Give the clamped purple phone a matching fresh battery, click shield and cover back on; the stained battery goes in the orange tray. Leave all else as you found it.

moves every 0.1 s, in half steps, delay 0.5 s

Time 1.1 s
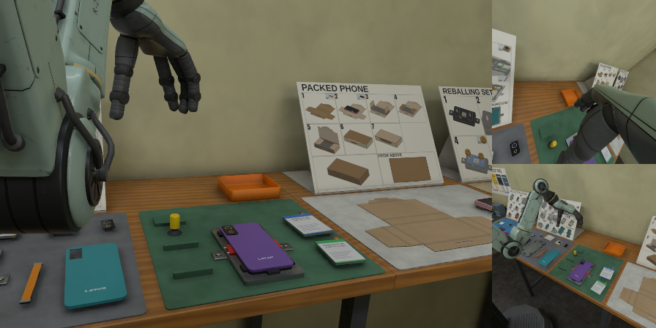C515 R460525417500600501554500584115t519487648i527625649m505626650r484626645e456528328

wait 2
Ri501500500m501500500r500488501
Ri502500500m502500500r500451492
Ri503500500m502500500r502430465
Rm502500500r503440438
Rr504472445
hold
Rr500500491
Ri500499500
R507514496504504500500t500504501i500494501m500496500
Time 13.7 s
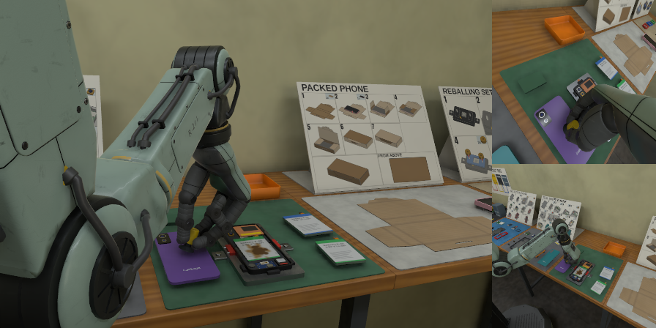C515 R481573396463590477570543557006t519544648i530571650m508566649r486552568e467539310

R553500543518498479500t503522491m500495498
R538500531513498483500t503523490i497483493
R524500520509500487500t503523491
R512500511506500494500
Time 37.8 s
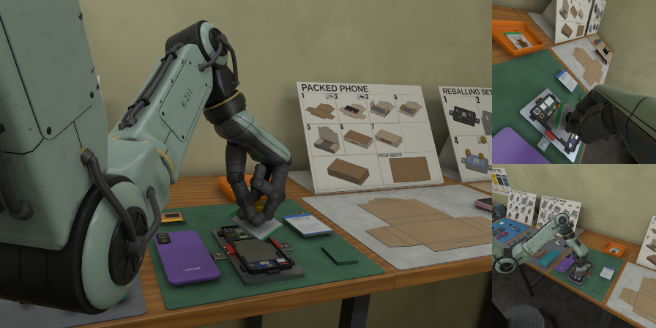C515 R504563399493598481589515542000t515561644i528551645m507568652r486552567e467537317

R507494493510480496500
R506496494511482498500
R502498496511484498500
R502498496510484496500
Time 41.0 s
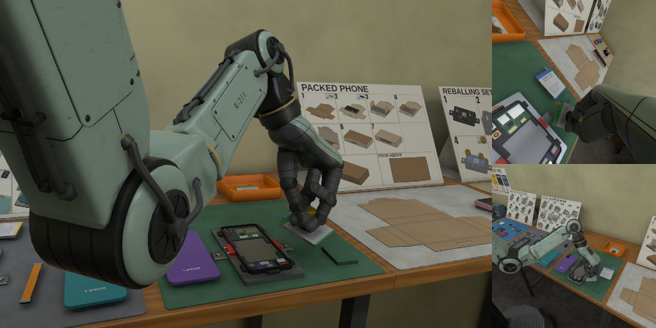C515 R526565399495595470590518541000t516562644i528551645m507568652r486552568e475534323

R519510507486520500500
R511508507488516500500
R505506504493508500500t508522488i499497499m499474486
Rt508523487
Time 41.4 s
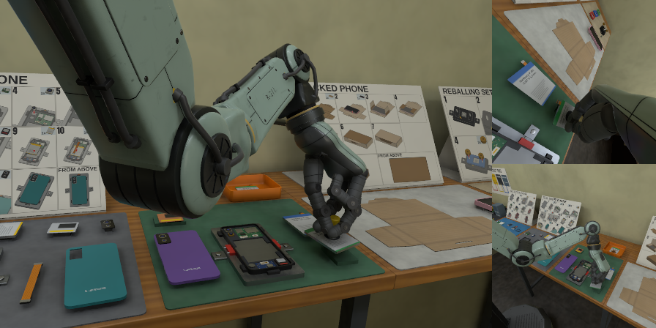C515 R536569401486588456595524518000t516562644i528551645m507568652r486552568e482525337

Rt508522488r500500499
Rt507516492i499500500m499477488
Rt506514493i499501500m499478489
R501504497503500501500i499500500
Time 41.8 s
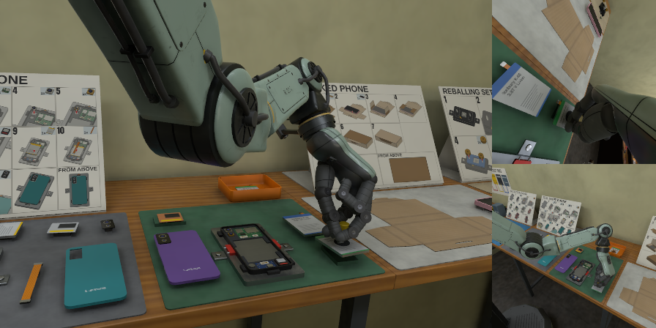C515 R539571402478583448597526501000t516562644i528551645m507568652r486552568e488516348

R500512496509500504500t507513494i499498499m503482491
R499516494509500504500
R501512497t507515493i499496498m504484491
R500508500501500502500t506514493i499498499
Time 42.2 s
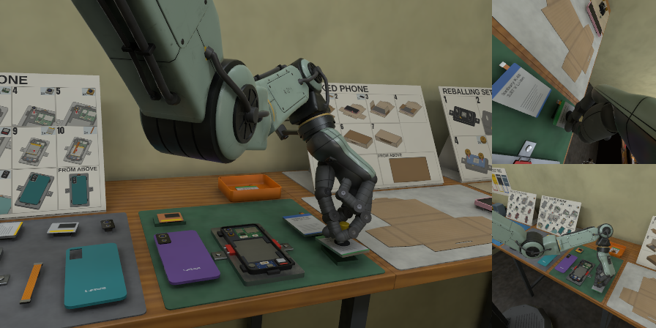C515 R539571402479583448597525501000t516562644i528552646m506568652r486552567e489516349

R500506500
R500506500t507518491i499497498m498477488
Rt507521488i499495497m498475486
Rt508525486i498494496m498473485
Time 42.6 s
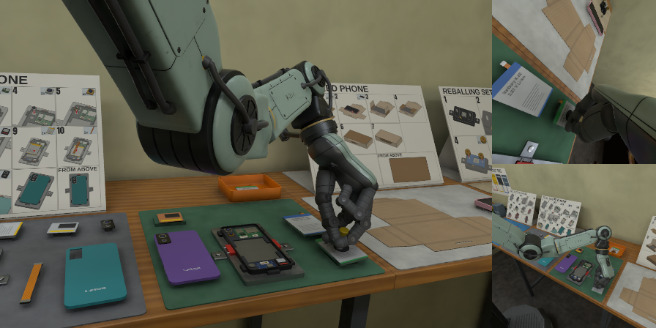C515 R539574402477585452596527502000t516562644i528552646m508568652r486552567e488518347

Rt507523487i498495497m499475486
Rm499476487
Rt507520489i498493496m500479489
Rt500479504m500508499
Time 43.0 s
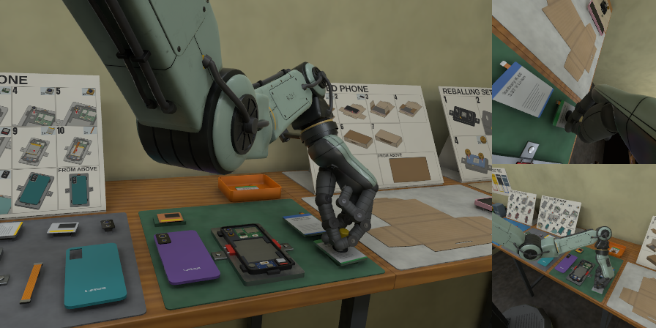C515 R539574402477585452596527502000t516562644i528551645m508569652r486552567e489518347

Rm499508499
Rt499477505m497508500
Rt501480505m497508499
R500500500t502483504m499509500
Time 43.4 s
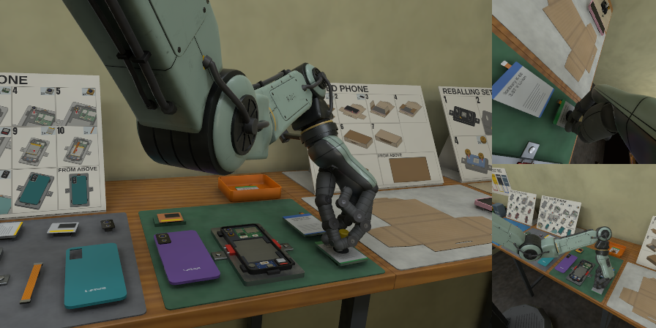C515 R539574402477585452596528502000t517562644i528551645m507568652r486552567e488518347

Rm500510499
Rm501511500
Rm500509500
Rm500506500
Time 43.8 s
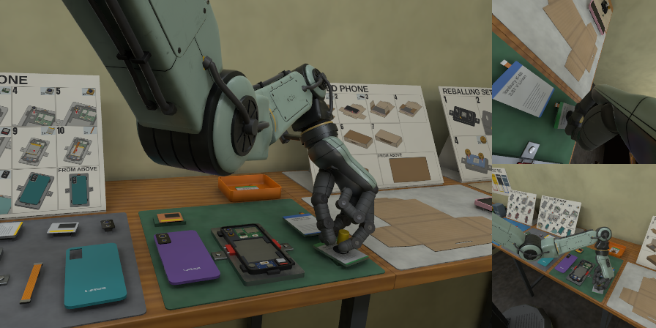C515 R539575402477585452596528502000t512551644i526545642m506576651r486552567e488518346

hold
hold
hold
R500492500
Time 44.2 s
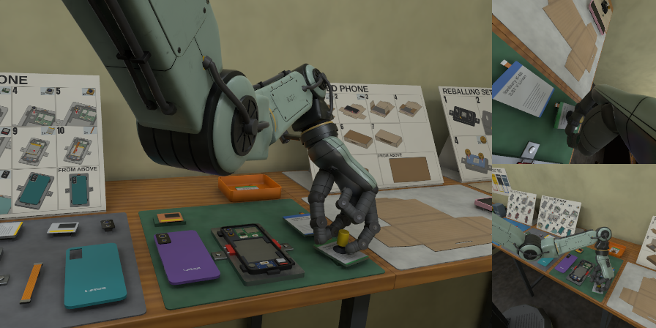C515 R539575402477585452596528502012t513536648i526545641m506589650r486552567e488518346

R500484500
R500474500502498499500
R499466498504496500500
R499460498509488499500
R499460498515480498500
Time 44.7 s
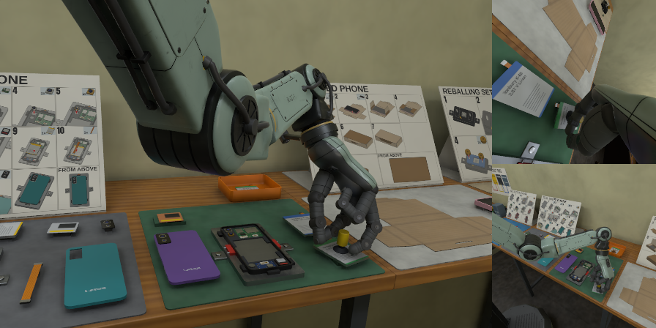C515 R539574402477585452596528502015t514535648i526545641m505593650r486552567e488518346

R496468498520474497500
R497478495520474497500
R498488497511484498500
hold
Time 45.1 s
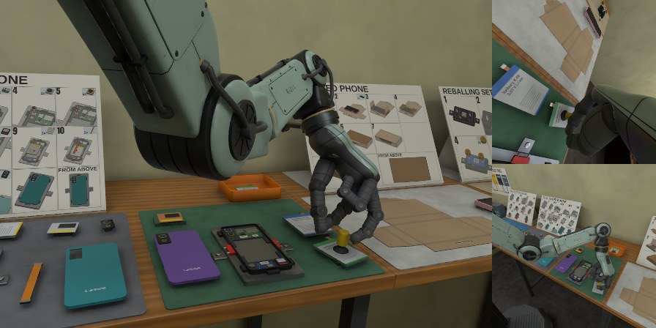C515 R539568402478586454596527506015t514535648i526545641m505593650r486552567e488519345

R501502502500500500500
hold
R502500499502498499500t506499501i503516506m503486500r501497509
R502496496506492499500i505532509
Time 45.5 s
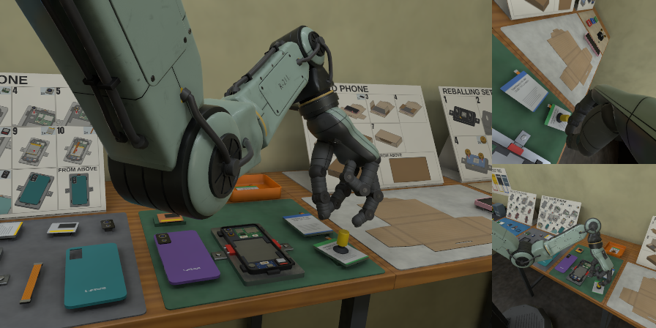C515 R539562401488592463594523526015t514535648i526545641m505593650r486552567e485525337

R505496492513484499500i504529507
R506498491518476498500i501519503r500499506
R508498490521474496500
R509496487521474496500
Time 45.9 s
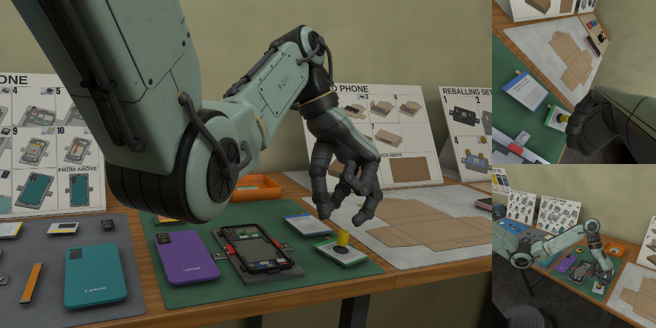C515 R539562402488592464594523527015t514535648i526545641m505592650r486552567e484526336

R509496487521472496500
R510496489521472496500
R508498490521472496500
R508498490521474496500
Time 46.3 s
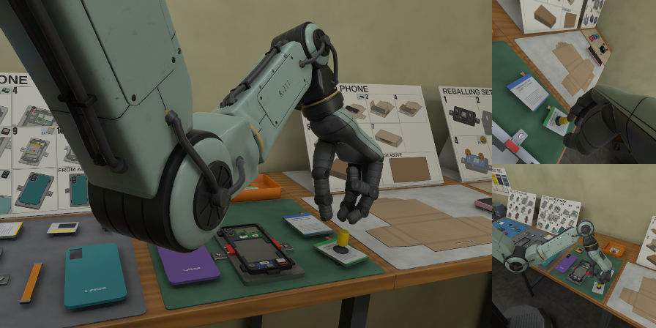C515 R541562401494596472589518542025t519534649i531577650m508579650r487548578e483529330

R510498489521476496500
R508498490518480498500
R505500492512486500500
R502500496506492499500
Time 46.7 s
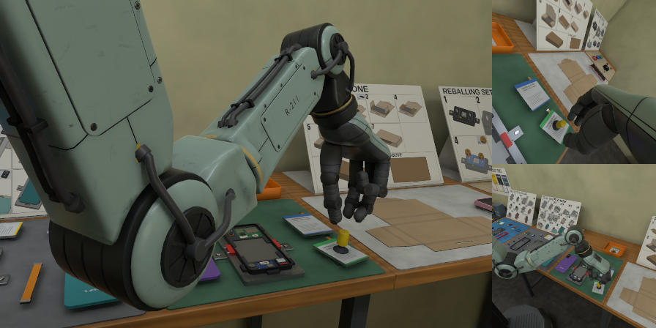C515 R543561399501599488578507562026t519534649i531579650m508579650r487548579e480535318

hold
hold
R498510508500494500500
R497522518501490502500
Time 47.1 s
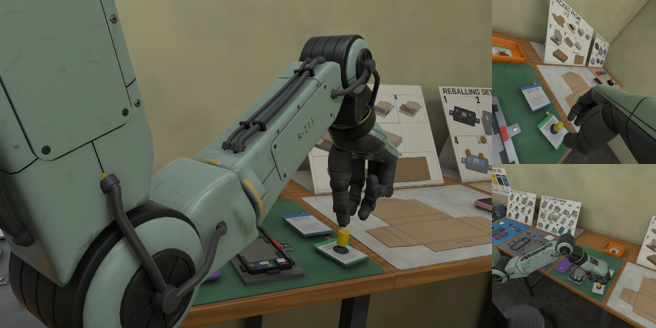C515 R545560398503600502566496575026t519534649i531579650m508579650r487548579e478537309

R497528521501488502500
R496530519500486500500
R497530514
R499530506
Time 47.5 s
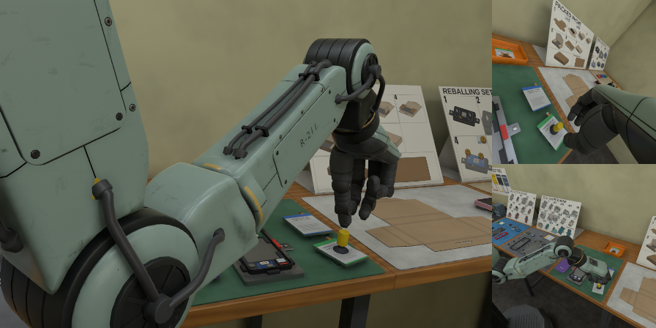C515 R545560398504600504564494577026t519534649i531579650m508579650r487548579e477538307

R500530500503500501500
R500528500
R500520500
R500514500
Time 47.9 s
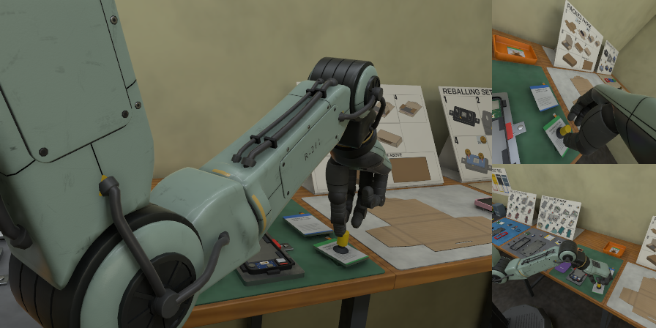C515 R544567402503600504556495583026t519534649i531579650m508579650r487548579e478538308

hold
hold
hold
Rt500506500i500497500m500496500
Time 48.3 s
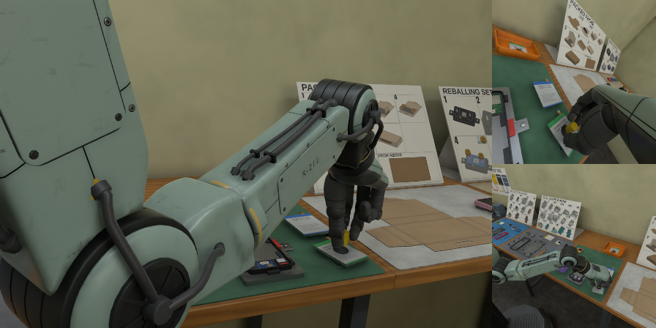C515 R544573403503600505556494583026t519534649i531579650m508579650r487548579e477538307

Rt500508500i500493500m500494500
Ri500490500m500494500
Rt500506500i500495500m500494500
Rt500502499i500499499m500499499
Rt501513496i499495498m499495497r500501499
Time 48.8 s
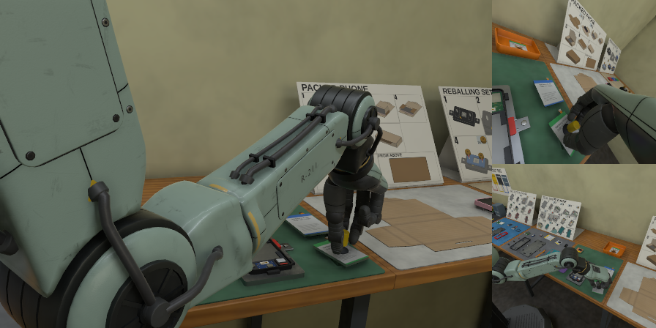C515 R544574402503600505556494583026t519534649i531579650m508579650r487548579e477538307

Rt502521492i498491496m499492495r500500496
Rt502523491i498489496m499490495
Rt503523491i498487496m500489496r500500496
Rt503524490i498486495m500488495r500500497
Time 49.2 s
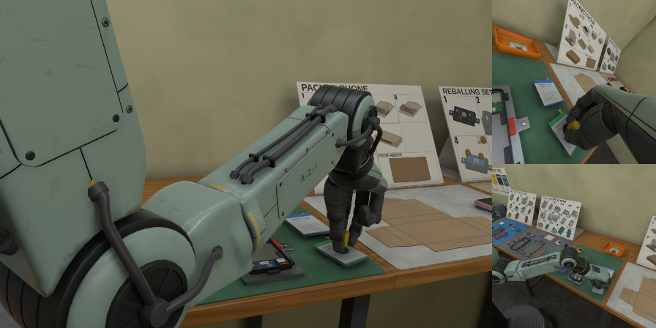C515 R544574403503600505556494583011t519541650i531571650m508572650r487548579e477538307

Rt503525490r500500497
Rt503524490i497487495r500501497
Rt503522491i497488495m499489495r500501497
R499502498t503521492i498489496m499490496r500501497
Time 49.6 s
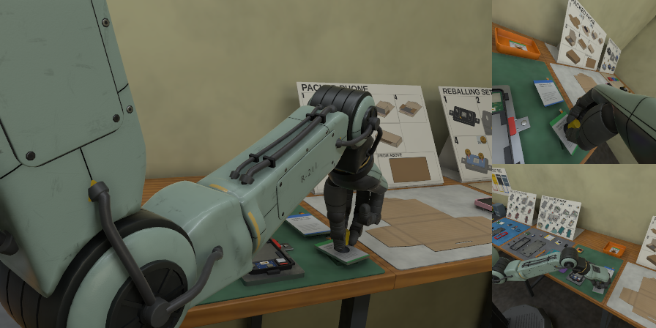C515 R544574403503600505556494583007t519545648i531571649m508571649r487548576e477538307

R499508498t502520492i498489496r500501497
R499508498m499491496
Rt502522492m499490496r500501498
R500502500t503525490i497487495m499489495r500502499
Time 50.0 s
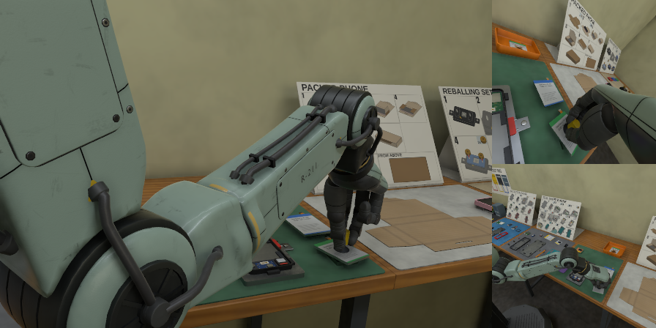C515 R544574403503600505556494583007t520545648i531571650m508571649r487549572e477538307

R500494500t504529488i497485494m500487494
R500488500t504530487i497484494m500486494
R501484502t503524490i498487495m500489495r500500499
R500480500t502520492i498489496m499491496
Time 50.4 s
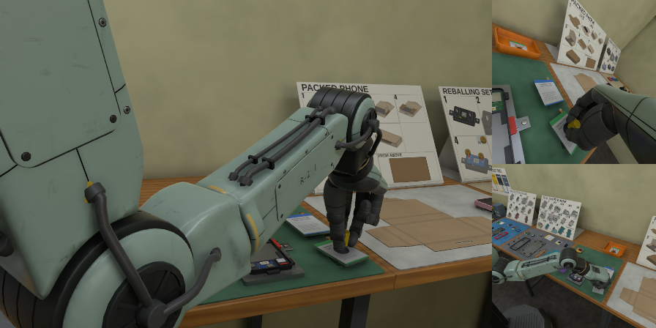C515 R544575402503600506556494583007t520545648i531571649m508571649r487550569e477538306

R500474500
R500476500t502519493
R500486500
hold
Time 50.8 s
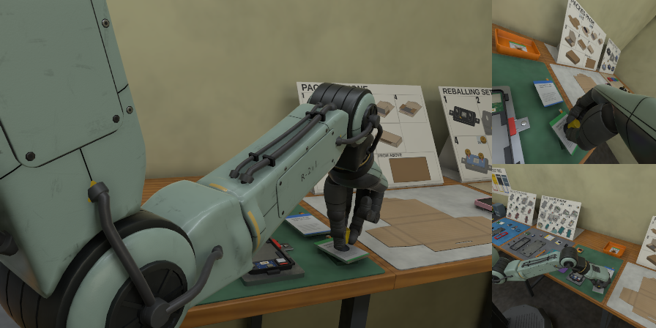C515 R544573402503600505556494583007t519545648i531571649m508570649r487552568e477538306

hold
R466500498500506500500
R430502497498514501500
R407502495498518501500t503523491i498487495m500490495
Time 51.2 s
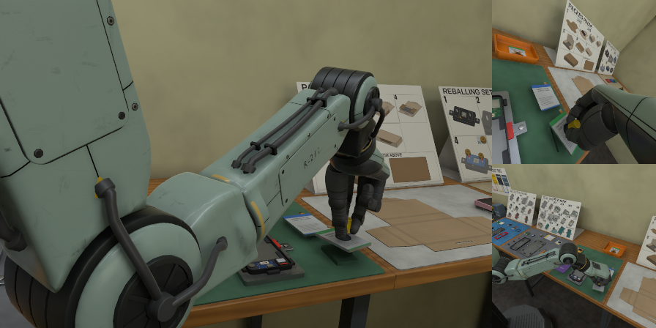C515 R544568402503600505556494583007t519545648i531571649m507570649r487552567e478538307

R397500494498520501500t503526489i497485494m500488494
R394502493499522503500t504529488i497484494m500487494
R400504494499520503500t504529487
R421510495499514503500
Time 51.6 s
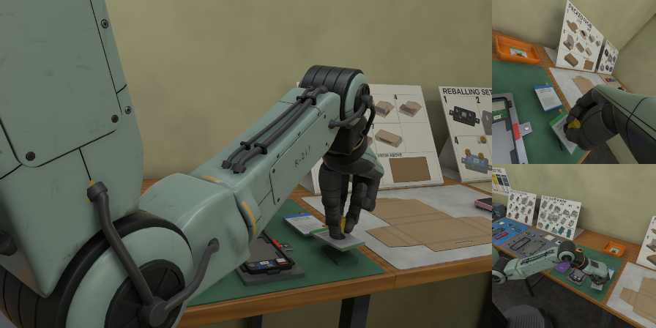C515 R539568402502600505559495581007t519545648i531571649m507570649r487552567e476538307

R447516498499508503500
R473516498t503528488
R493512500498500501500
Rt503524490i497485494m500489495
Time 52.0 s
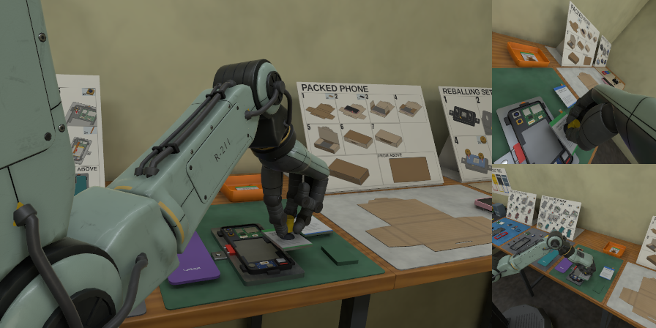C515 R517569400503600504571495570006t519545648i531571649m508570649r487552567e467540299

Rt502517494i498489496m500492497
R500500500m500493497
Rt502516494
Ri497490496
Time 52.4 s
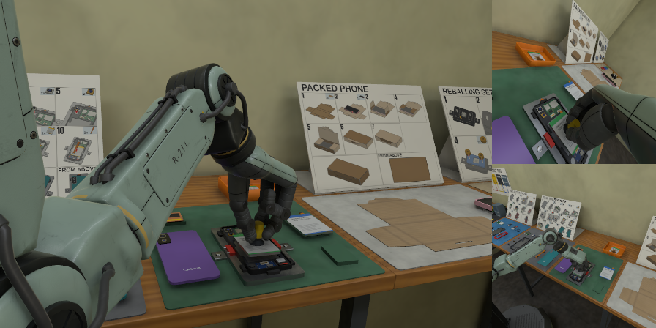C515 R507572399502600504575496566006t519545648i531571650m508570649r487552567e464541294

R500502500501502502500
R499504498503504501500t502518493i497489496
R499506498t502520492m499491496
R499506498t502521492i498487495
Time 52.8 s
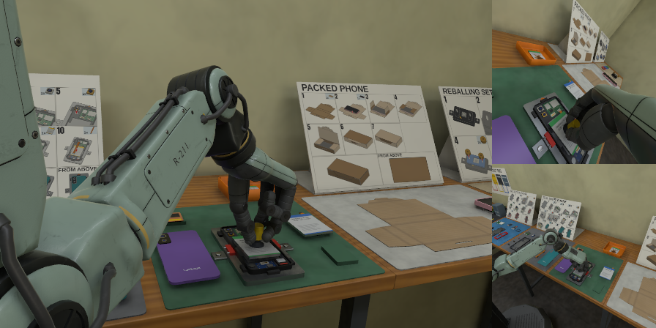C515 R507572399502600503575496566007t519545648i531571649m508571649r487552567e464541295

R503504501t503522492
R507502503m500490496
R506502506
R500502507t503523491i497487495
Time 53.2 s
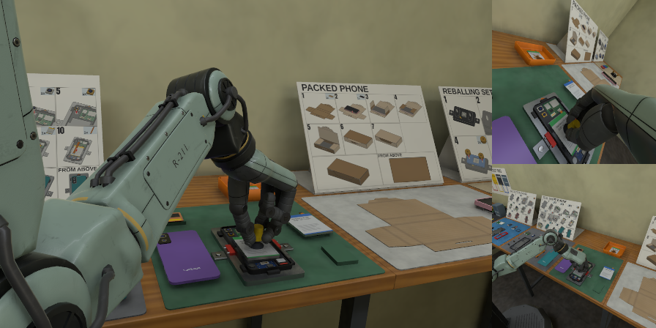C515 R507573399502600504576496565007t519544648i530571649m508570649r487552567e464541294

R499502506503500498500t503527489i497486495m500490495
R498504501508500495500t504530487i497484494m500488494
R496506498508500495500t504531486
R497510499t504530487
